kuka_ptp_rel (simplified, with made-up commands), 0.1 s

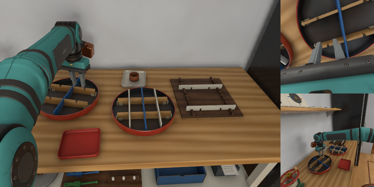R joints -8 5 93 0 82 20, 705 97 969, -1 0 -100, 19 98 0, 30. Camera 42 -203 1475, 77 4 -63, 6 -100 2

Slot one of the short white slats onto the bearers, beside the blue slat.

PTP_REL {A1 2.05, A2 0.35, A3 -0.39, A4 0.02, A5 0.12, A6 1.00}
